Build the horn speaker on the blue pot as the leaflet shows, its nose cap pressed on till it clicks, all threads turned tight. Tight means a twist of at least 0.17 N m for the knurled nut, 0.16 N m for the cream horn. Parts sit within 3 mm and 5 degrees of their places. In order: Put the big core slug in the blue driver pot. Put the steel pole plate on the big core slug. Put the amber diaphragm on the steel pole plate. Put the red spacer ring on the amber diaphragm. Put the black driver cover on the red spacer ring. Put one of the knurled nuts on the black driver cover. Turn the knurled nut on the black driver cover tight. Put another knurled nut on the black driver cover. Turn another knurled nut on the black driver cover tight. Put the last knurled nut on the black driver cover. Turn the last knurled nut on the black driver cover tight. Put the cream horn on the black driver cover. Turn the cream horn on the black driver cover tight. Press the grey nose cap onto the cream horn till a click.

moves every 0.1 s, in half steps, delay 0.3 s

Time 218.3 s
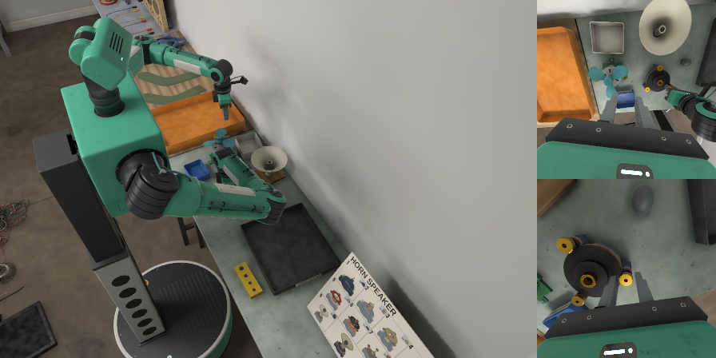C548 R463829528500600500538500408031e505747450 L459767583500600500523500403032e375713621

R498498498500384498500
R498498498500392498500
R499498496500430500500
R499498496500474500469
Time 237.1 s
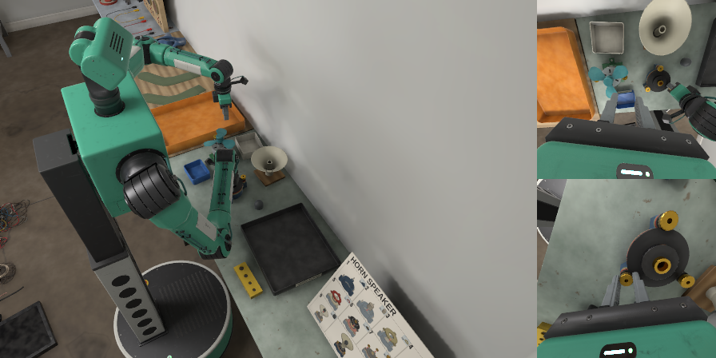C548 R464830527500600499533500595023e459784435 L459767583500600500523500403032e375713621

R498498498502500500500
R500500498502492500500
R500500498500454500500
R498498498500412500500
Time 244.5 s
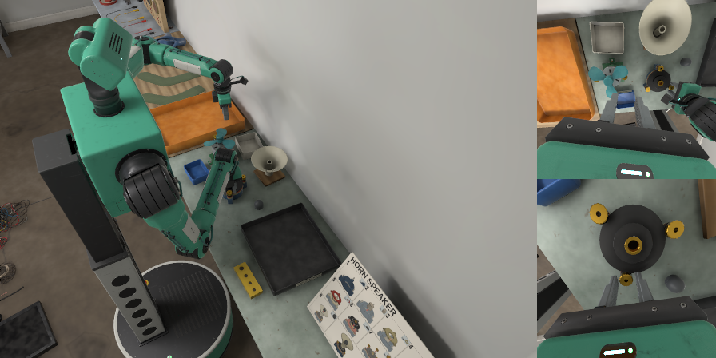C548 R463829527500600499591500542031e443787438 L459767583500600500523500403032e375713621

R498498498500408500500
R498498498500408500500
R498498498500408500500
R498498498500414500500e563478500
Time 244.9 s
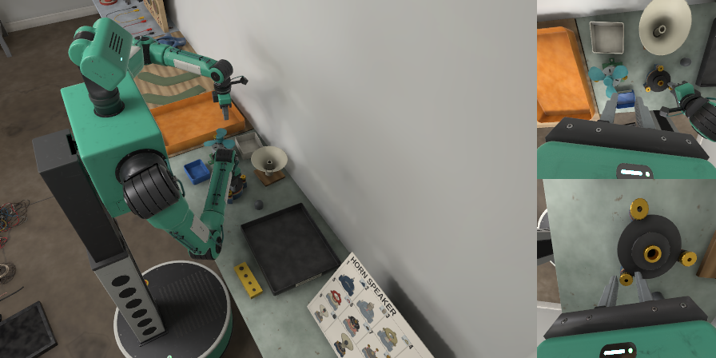C548 R464829527500600500554500584031e456785435 L459767583500600500523500403032e375713621

R498498498500446500500
R501498496500478500500
hold
hold
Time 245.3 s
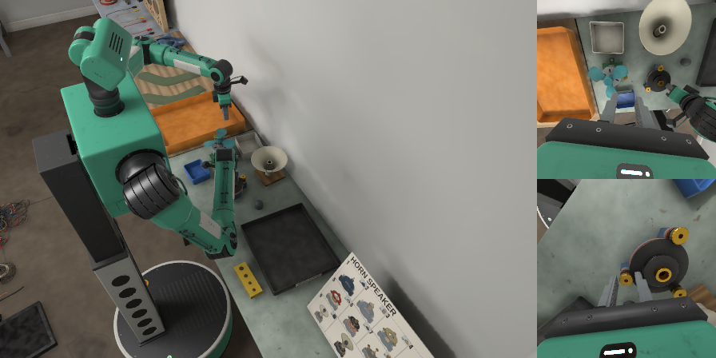C548 R464829527500600499494501600031e468781435 L459767583500600500523500403032e375713621

R498498500500502500469
hold
hold
hold
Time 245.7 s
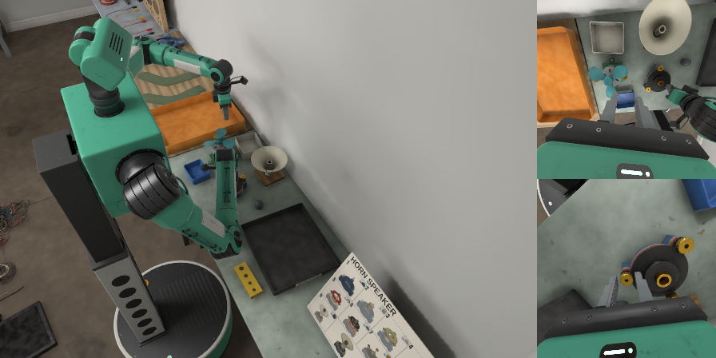C548 R464829527500600499490501600031e468781435 L459767583500600500523500403032e375713621

R500498498502504500500
R500498498502530500500
R500498498500558500500
R498498498500572500500
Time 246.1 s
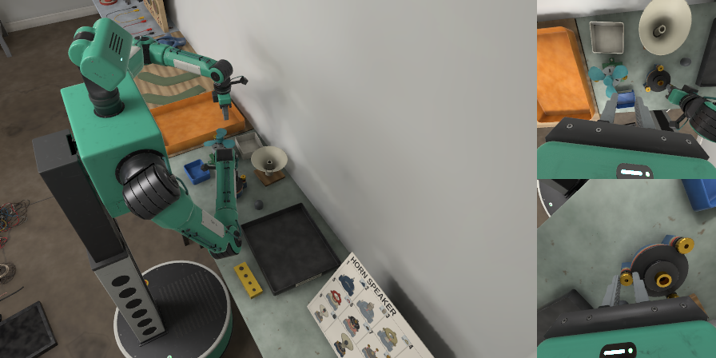C548 R463829527500600499491501600023e468781435 L459767583500600500523500403032e375713621

R498498500502570500500
R498498500502546500500e473506504
hold
R500498498500506500500
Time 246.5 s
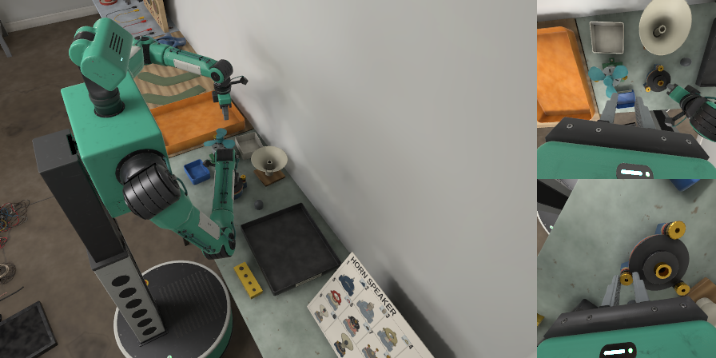C548 R464829527500600499529501596023e458784435 L459767583500600500523500403032e375713621

hold
hold
R500498498500532500500
R500498498500560500500
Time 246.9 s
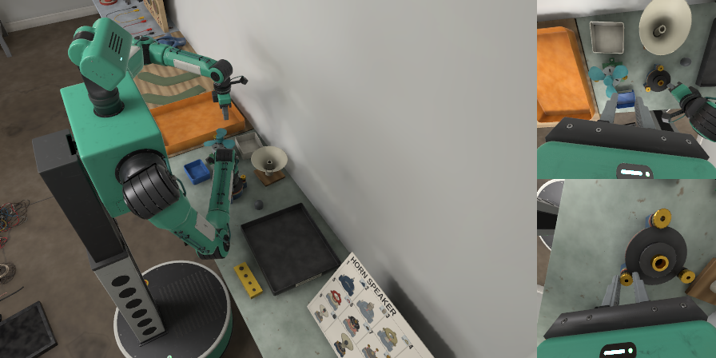C548 R463829527500600499542501591023e457785435 L459767583500600500523500403032e375713621

R500498498502574500500
R500498498502570500500e454508510
R500498498500546500500
hold
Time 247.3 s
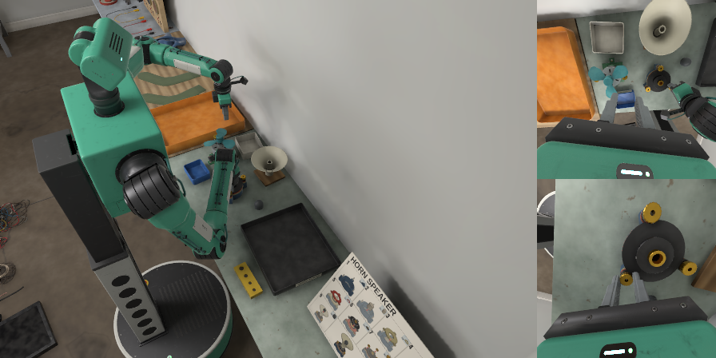C548 R463829527499600499564501577023e450786436 L459767583500600500523500403032e375713621

R500498498500506498500
hold
hold
R500498500500500500510 L509504495500492500500
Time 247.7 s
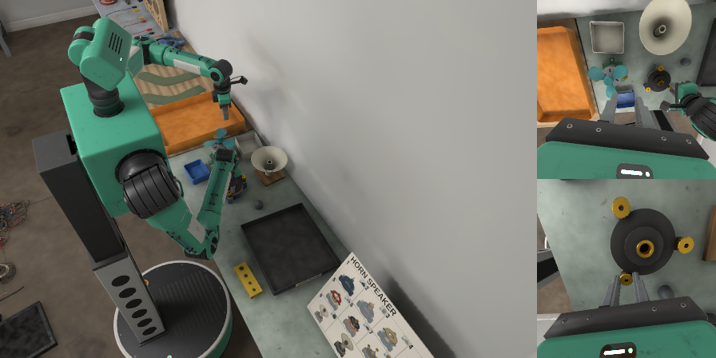C548 R463829527499600499582501557023e447787437 L459767583500600500523500403032e375713621

R500498500500500500508 L519512491500482500500
L528518488500470500500
R499500496 L534522484500458500500e537516493
L541528483500444500500
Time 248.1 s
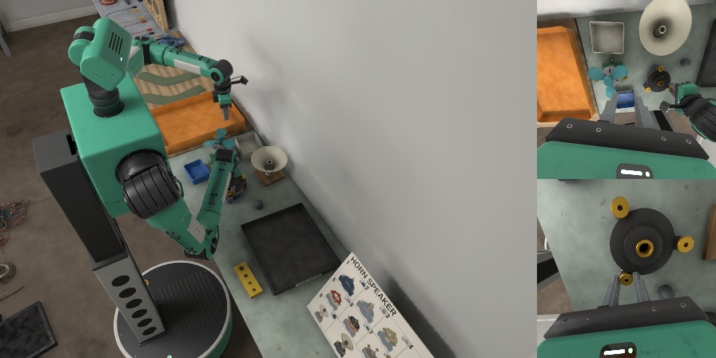C548 R463829527500600499582501557031e447787437 L460767583500600500527500404032e377714621

R499496496 L545532484502432500500
R501476496 L545536482502422500500
R503456492 L545536482502414498503
R516448468 L545538482500410498500
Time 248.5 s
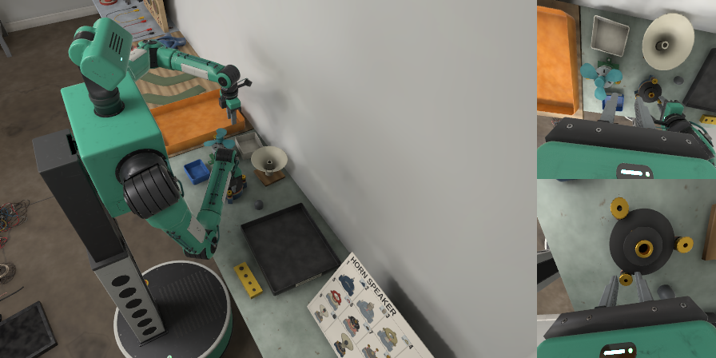C548 R463829527500600499582501557031e446787437 L468773580499600500558500418032e386719619

R533452438e524504459 L541536483500410498500
R545462417e528506439 L539536483500408498500
R550472410e527504431 L541534483502408500500
R551482406e526504427 L540538485502408500500
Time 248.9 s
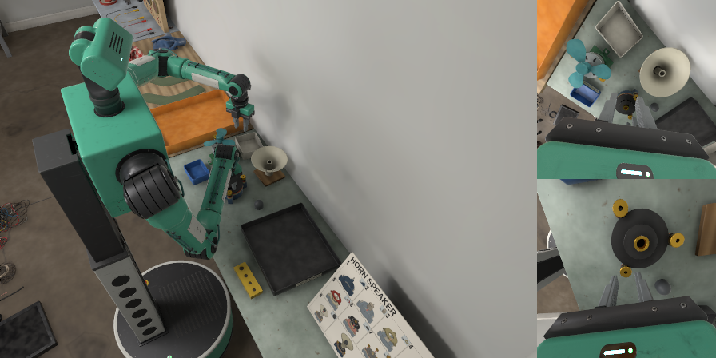C548 R466821523500600500582500557031e448787433 L478781577499600500594500467035e394727614

R551484408e524500427 L538536485500408500500
R551488408e522498426 L536538485500408498500
R553488406e522494424 L538540485502408498500
R553492406e521492422 L541544483502408500500
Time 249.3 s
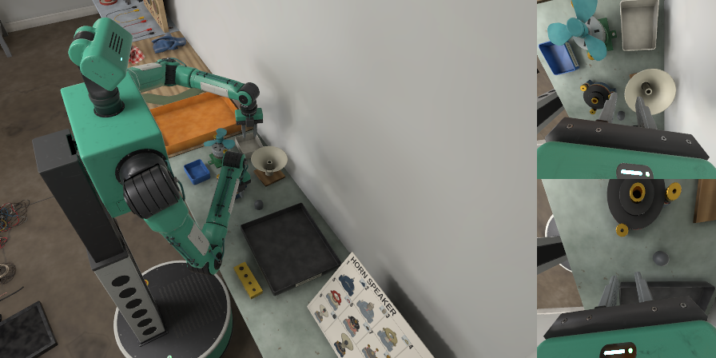C548 R476815505500600500582500557031e454788418 L486789574499600500595501531035e401734608

R553494406e519488422 L543542484500410500500
R553496406e517484422 L541544483500418498500
R551498408e514482423 L538544487500428498500
R546502411e512480425 L534544486500442500500
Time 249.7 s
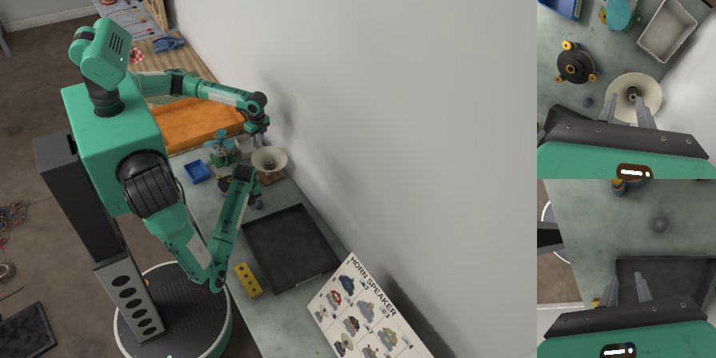C548 R489813484500600500582500557031e457786401 L496800571499600499549501587035e408743601

R543506421 L532540488500456500500
R532506440 L530538488502474498500
R521504462 L526534489
R509502481 L515520494
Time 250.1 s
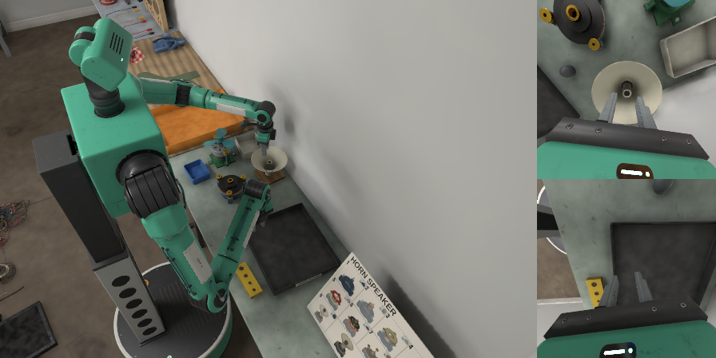C548 R498813468500600500582500557031e459782385 L503808569499600499511501599035e414749593

hold
hold
hold
hold
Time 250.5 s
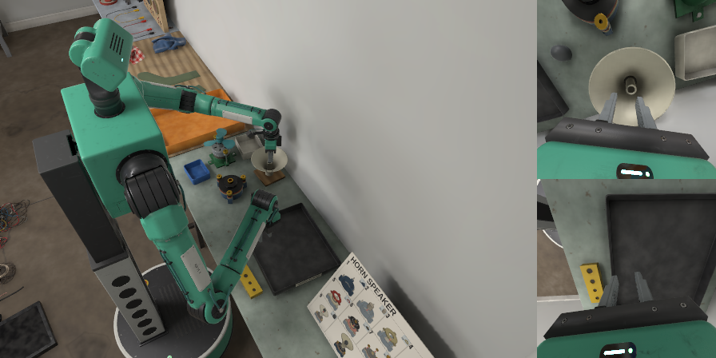C548 R502814461499600500582500557031e460781381 L507814567500600500503500600035e417751589

hold
hold
R498498500
hold
R496498501
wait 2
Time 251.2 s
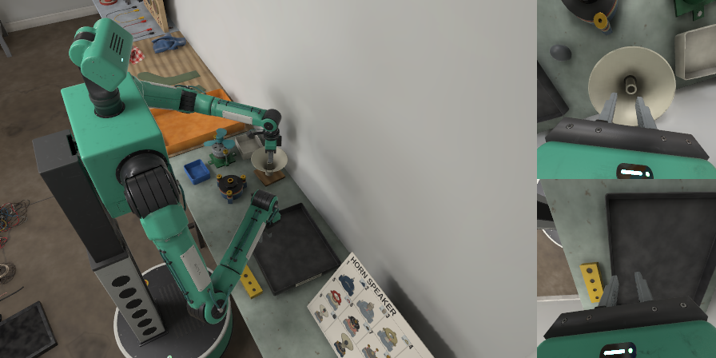C548 R502814461500600500582500557031e460781381 L507814567500600500503500600035e417751589

R498498500
hold
L498500502
L495514505500498500500
L490530511
L490542511
L493544509
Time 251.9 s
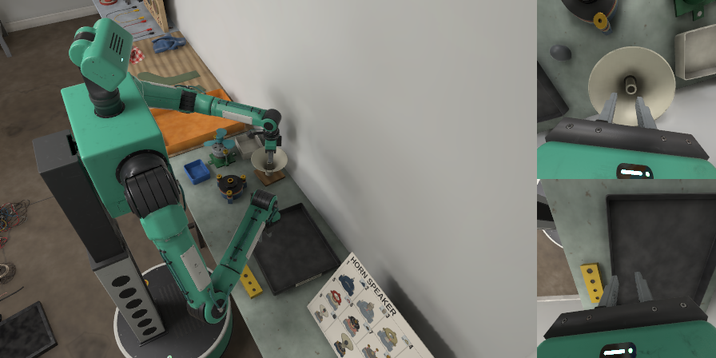C548 R502814461500600500582500557031e460781381 L507814568500600500503500600035e417751589

L496540503
L498526500
L498512500
L498502500
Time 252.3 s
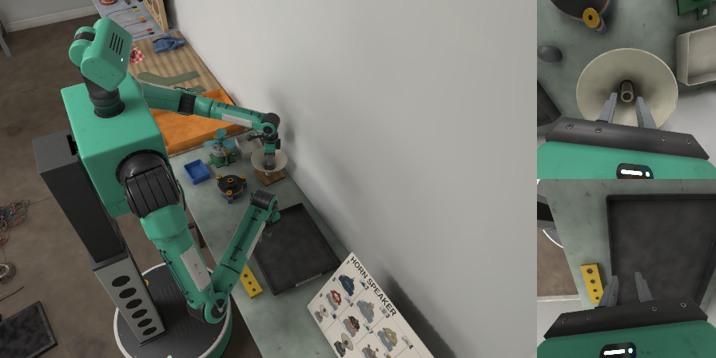C548 R502814461500600500582500557031e460781381 L506823570500600500502500600035e416754588

hold
L498498500500498500466
hold
hold
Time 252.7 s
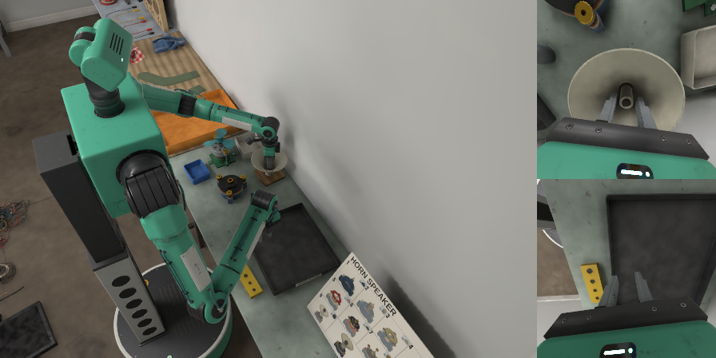C548 R502814461500600500582500557031e460781381 L506826570500600500502500600035e416754587

hold
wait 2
L496474499e501488510
L492450499500498500500e497482520
L480442495500482498500e485488522
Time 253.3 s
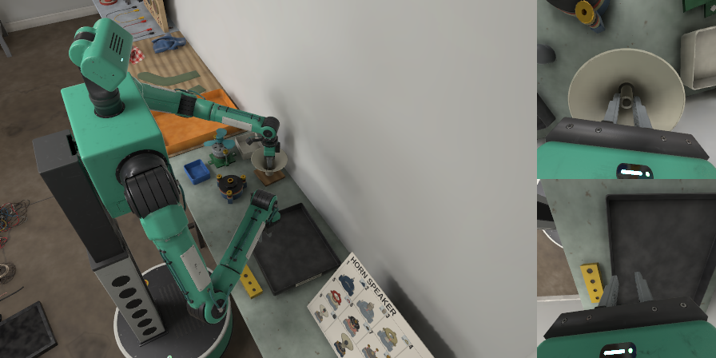C548 R502814461500600500582500557031e460781381 L506826570500600500502500600024e416754587

L463454491500462500500
L449462491500444500500
L443468490500434500500
L439474488498422500500
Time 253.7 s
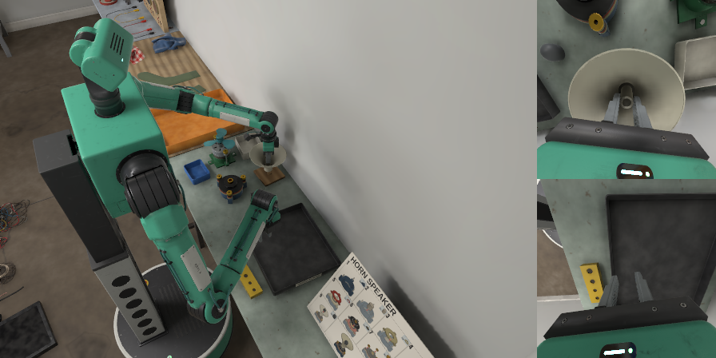C548 R502814461500600500582500557031e460781381 L502816569500600500489500599024e412752591

L439476488500414500500
L439478488500410500500
L441482488500410500500e450524493
L441484488500408500500
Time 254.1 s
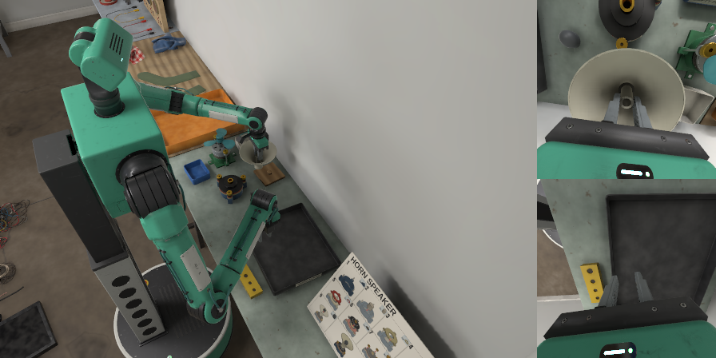C548 R502814461500600500582500557031e460781381 L490811567501600500439500579024e400757593

L441484488500410500500
L441484488500410500500
L439484488500408500500
L437486487500408500500
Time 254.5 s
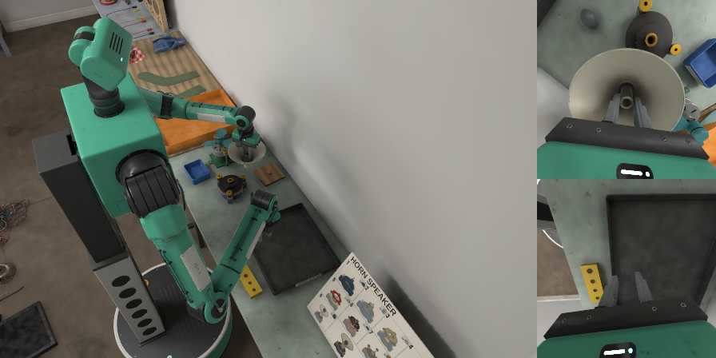C548 R502814461500600500582500557031e460781381 L478808565501600500404501526024e389763590

L435488485500412500500e445528472
L437490487500420500500e447524475
L437490487500430500500
L441494488500444502500
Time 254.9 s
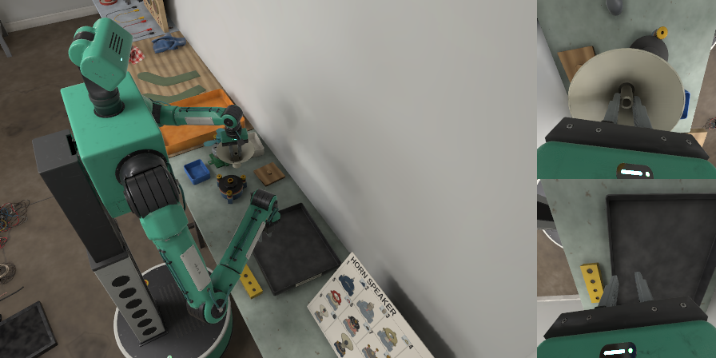C548 R502814461500600500582500557031e460781381 L466805562501600500407501463024e377769585

L443496488500456500500
L449498489500474500500
L455498490
L473498494
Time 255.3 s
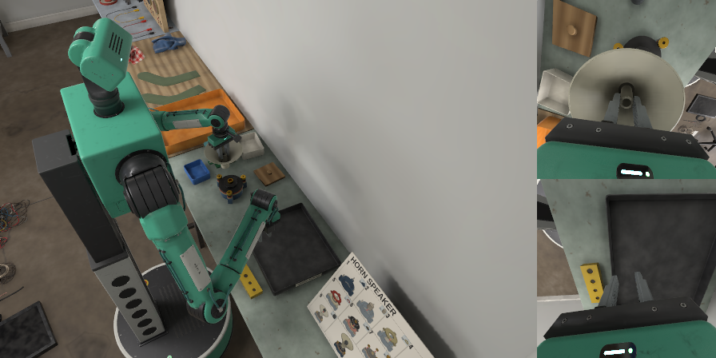C548 R502814461500600500582500557031e460781381 L453804560500600500431500427024e366773579

hold
L498498498
hold
L498498498
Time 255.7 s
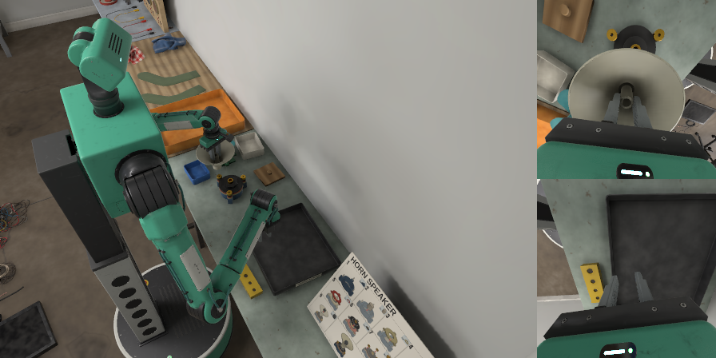C548 R502814461500600500582500557031e460781382 L447804559500600500434501425024e360773578

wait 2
L508500485503500496500
L523500467507500495500
L535502446511500491500e540520475
L545502433514500488500e549522468
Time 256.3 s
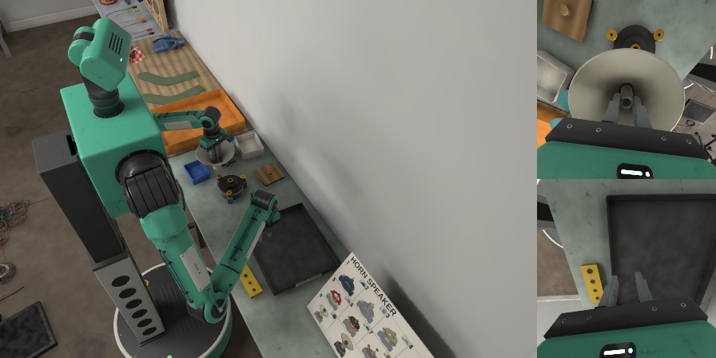C548 R502814461500600500582500557031e460781382 L448804558500600500434501425024e360774578

L545504433514500486500e547522464
L540504441512500487500e543520465
L525510463
L510516483503500496500
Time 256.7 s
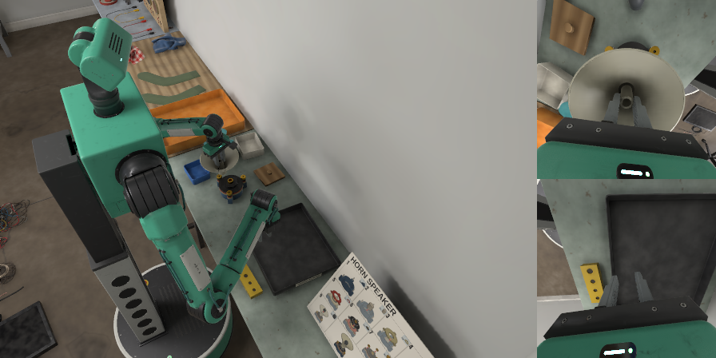C548 R502814461500600500582500557031e460781382 L456805547507599509435511425024e369778571

L501518496
L496512499
L498506502
L501502504
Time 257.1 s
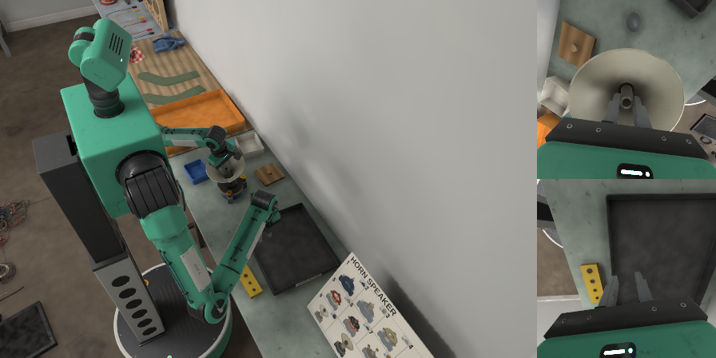C548 R502814461500600500582500557031e460781382 L461808541512598513435518426024e372780568

L503500504
L503498504498500502500
L503498506493500505500
L505498507487500510500
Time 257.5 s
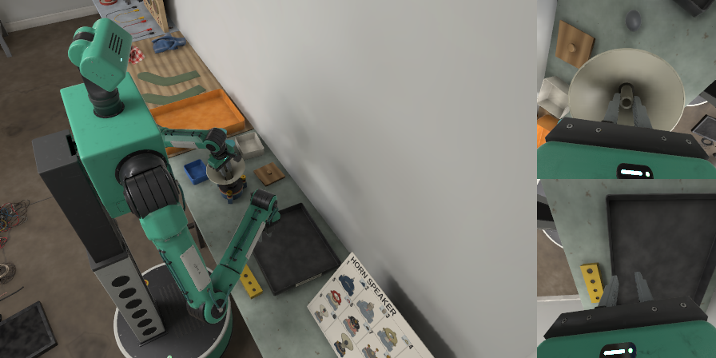C548 R502814461500600500582500557031e460781382 L461810541512598513435518426024e371780568

L507498509484500514500
L507498507484500514500
L503502504491500509500
L498506500
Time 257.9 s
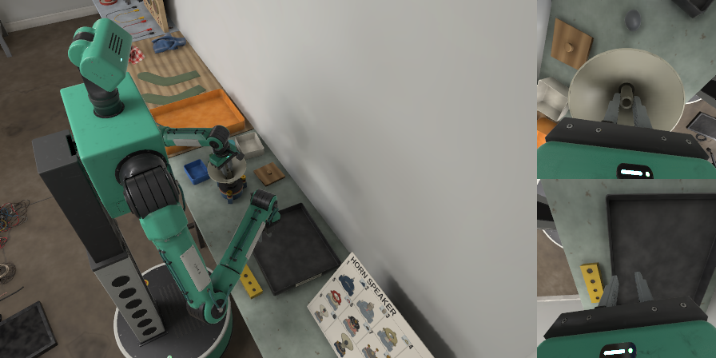C548 R502814461500600500582500557031e460781382 L462810542506600506435508425024e375780568

L496506497
hold
hold
hold
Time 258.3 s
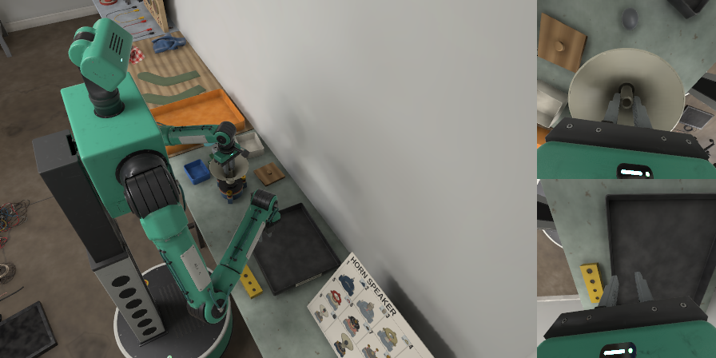C548 R502814461500600500582500557031e460781382 L463811543501600500434501425024e376780568

hold
L498500498500546500500e509480538
L498500498500594500500
L498500498500616500500
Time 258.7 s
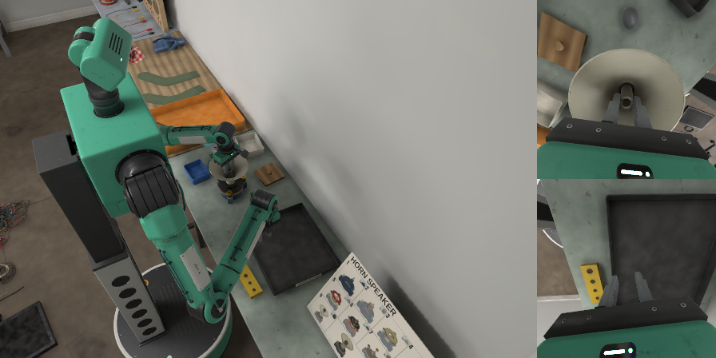C548 R502814461500600500582500557031e460781382 L463811544501600500434501424024e376780568

L498500498500616500500
L496500497500614500500e522452561
L496500497500616500500
L496500497500616502500
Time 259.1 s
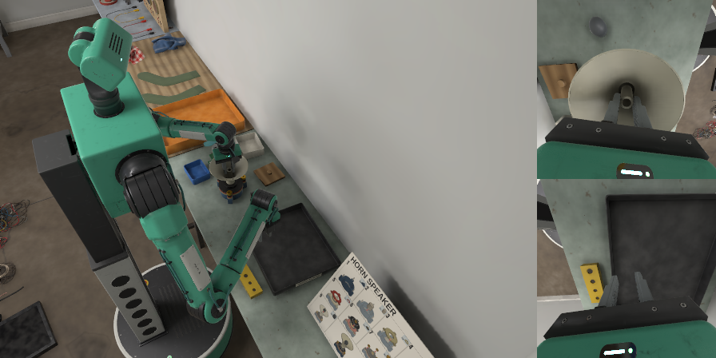C548 R502814461500600500582500557031e460781382 L463811544501600500401501488024e379772581

L496500497500614502500
L494500497502616500500
L494500497502616500500
L494500499500616502500e527456536
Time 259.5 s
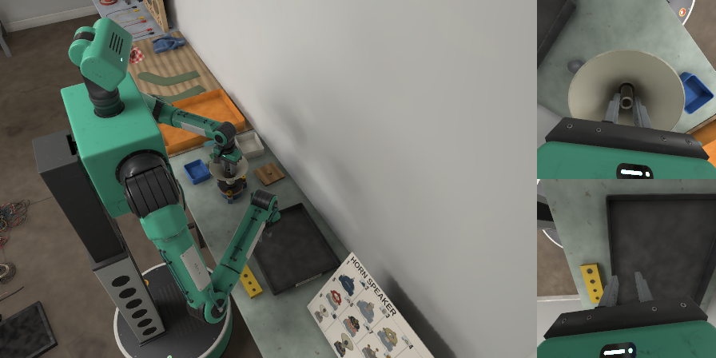C548 R502814461500600500582500557031e460781381 L463811544500600499425501566024e383763592

L496500499500616502500
L496500499502616502500
L496500499502614500500
L496500499502614500500
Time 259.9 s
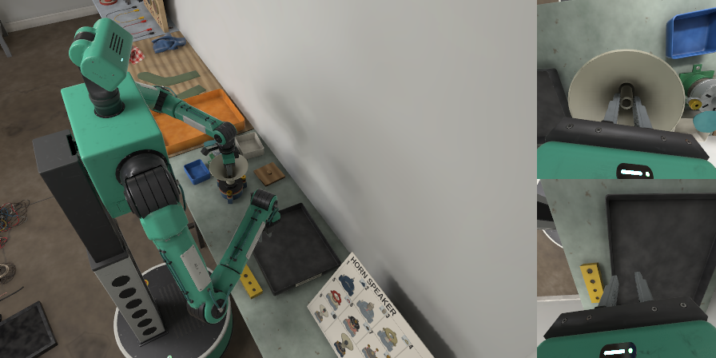C548 R502814461500600500582500557031e460781381 L463811544500600499509501600024e388754599

L496498499502616500500
L496498499502616502500
L498498500502616502500
L498498500502616500500e528460516
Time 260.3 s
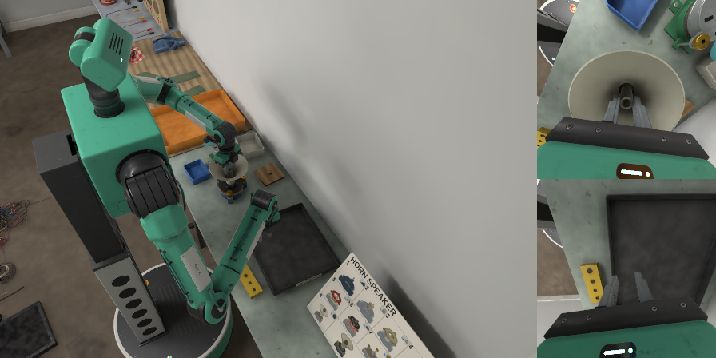C548 R502814461500600500582500557031e460781381 L463811544500600500573500569024e392747604

L498498500500616500500
L498498500500616500500
L498498500500616500500
L498498500502618500500
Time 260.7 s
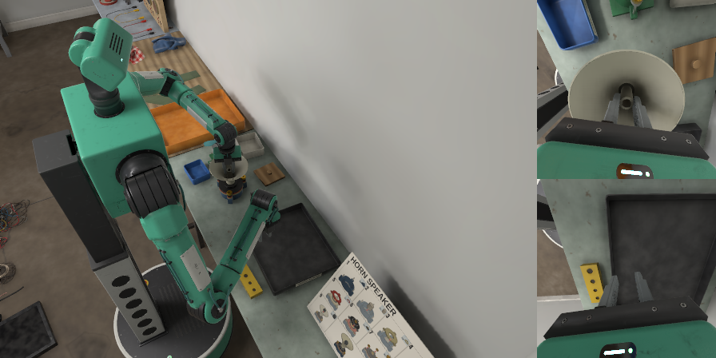C548 R502814461500600500582500557031e460781381 L463811544500600500600500492023e397739607

L498498500502616500500
L498498498502616500500
L498498498500616500500
L498498498500616500500
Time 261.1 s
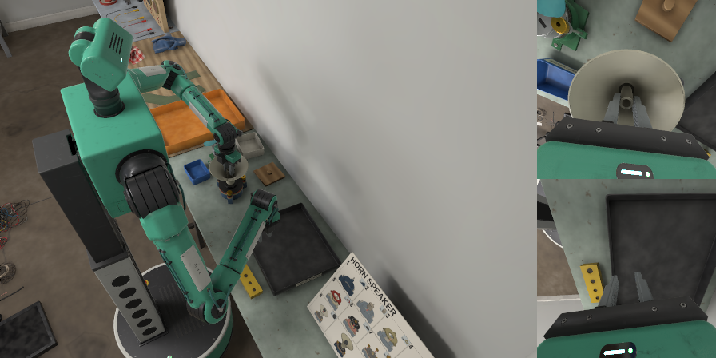C548 R502814461500600500582500557031e460781381 L463811544500600500561500421023e402732609

L498498498500610500500e528464504
L498498498502572500500
hold
hold
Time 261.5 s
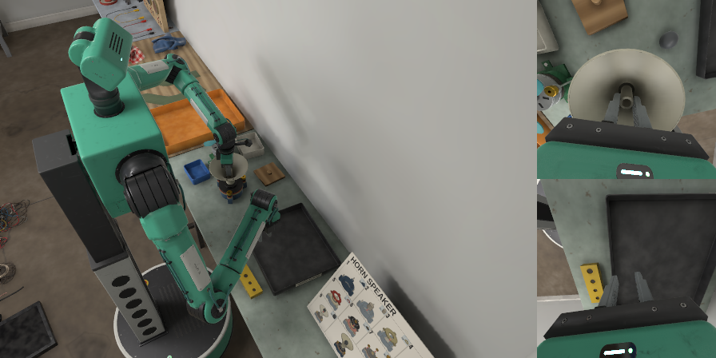C548 R502814461500600500582500557031e460781381 L463811544501600500483500401023e406725611

hold
L498498498500500500510
L498498498500500500508
hold
hold
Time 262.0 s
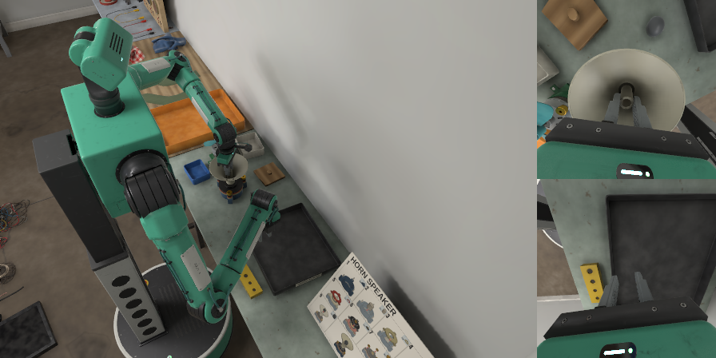C548 R502814461500600500582500557031e460781381 L463811544500600500472500404023e407724611

L500498500502474500500
L500498500500432500500
L500500500500398500500
L498500502500388500500
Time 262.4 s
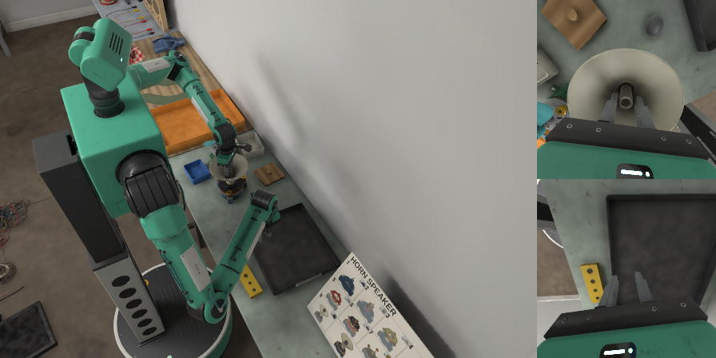C548 R502814461500600500582500557031e460781381 L463811543500600500473500404031e407724611

L498498500500384500500
L498498500500386500500
L498498500502384500500
L498500500502384498500
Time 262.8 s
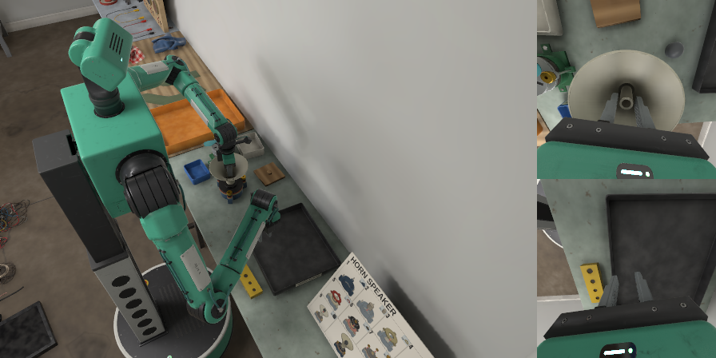C548 R502814461500600500582500557031e460781381 L463811544500600500542500409031e402731610

L496500499500386498500
L496498499500386500500e481528489
L498498500500386500500
L500498500500386500500
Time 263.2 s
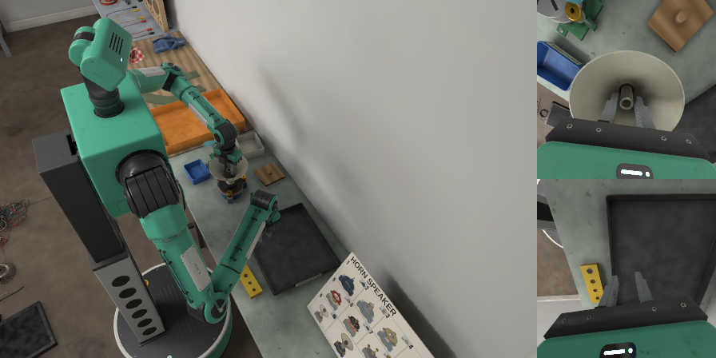C548 R502814461500600500582500557031e460781381 L463811544500600500595500469031e397739607

L498500498500386500500
L496498497502386500500
L498498498502386500500
L498498498500384498500
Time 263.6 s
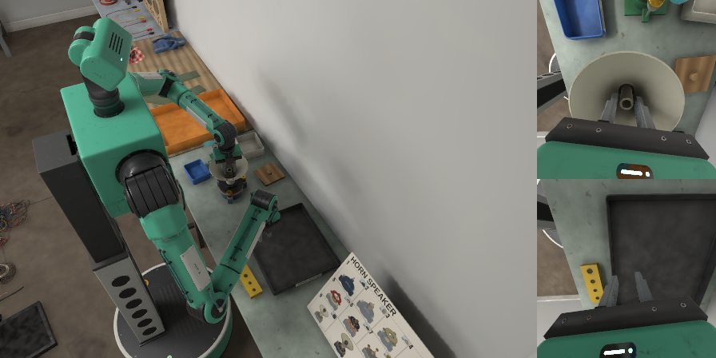C548 R502814461500600500582500557031e460781381 L463811544500600500587500549031e393745605

L498498498500384498500e481534479
L498498500500388500500
L500498500500386500500
L498500500500386500500
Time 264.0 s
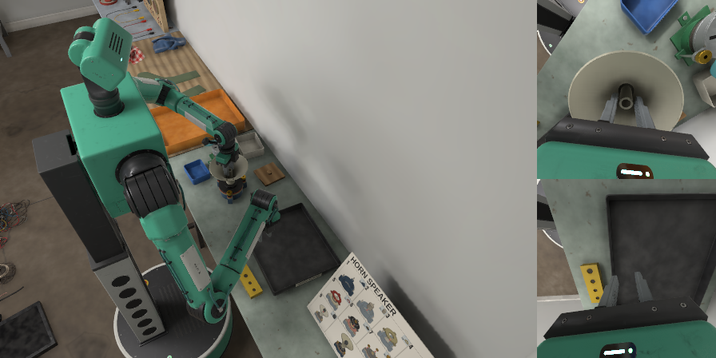C548 R502814461500600500582500557031e460781381 L462811544500600500523500597031e388753600

L498500498500386500500
L498498498502386500500
L500498498502386500500e483538461
L498498498500386498500
